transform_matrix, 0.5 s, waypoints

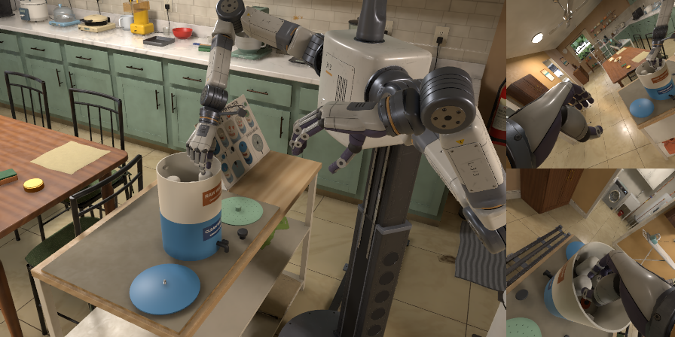R 461 -169 1095, 0 0 -100, 61 79 0, 12, tips 15 28 125, 15 66 126, 7 44 74, -10 40 66, -22 39 59. L 394 428 1433, 30 -28 -91, -66 63 -41, 50, tips 15 -14 125, 21 -79 125, 4 -79 125, -13 -80 121, -27 -82 110. Base. Camera 718 1021 1776, -29 -82 -49, -95 31 3
right matrix: -0.793 0.610 0.000 0.461 0.610 0.793 0.000 -0.169 0.000 0.000 -1.000 1.095; gripper: 0.012; thumb: 0.015 0.028 0.125; index: 0.015 0.066 0.126; middle: 0.007 0.044 0.074; ring: -0.010 0.040 0.066; little: -0.022 0.039 0.059
left matrix: -0.690 -0.659 0.299 0.394 -0.724 0.630 -0.281 0.428 -0.003 -0.410 -0.912 1.433; gripper: 0.050; thumb: 0.015 -0.014 0.125; index: 0.021 -0.079 0.125; middle: 0.004 -0.079 0.125; ring: -0.013 -0.080 0.121; little: -0.027 -0.082 0.110
base: 0.000 0.000 0.000

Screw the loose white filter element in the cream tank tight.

right matrix: -0.991 0.134 0.000 0.462 0.134 0.991 -0.001 -0.169 0.000 -0.001 -1.000 1.096; little: -0.021 0.039 0.059
left matrix: -0.690 -0.659 0.299 0.394 -0.724 0.630 -0.282 0.428 -0.002 -0.410 -0.912 1.433; ring: -0.013 -0.080 0.122
